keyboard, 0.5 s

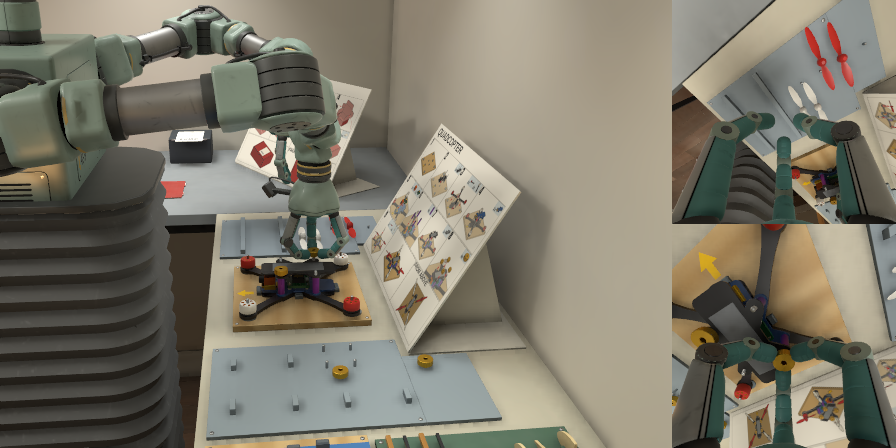R -32 512 1133, 0 100 0, 81 0 58, 18, tips 0 -17 132, 15 7 131, -15 8 131. L -87 442 1401, 0 100 0, 100 0 7, 25, tips 0 21 147, 18 -10 147, -18 -10 146. Base. Camera 572, 1 37 93, 100 -2 0

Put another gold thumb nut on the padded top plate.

R> a1 f3 e6 x15
